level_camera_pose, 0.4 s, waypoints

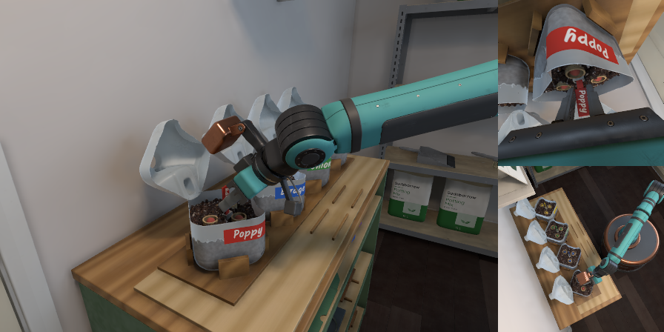R -47 292 554, -60 71 38, -53 0 -85, 22. Camera 436, -1 36 93, 100 2 0
R488573389440571538447500415022

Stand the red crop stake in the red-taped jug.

R488574389441572536448500415020
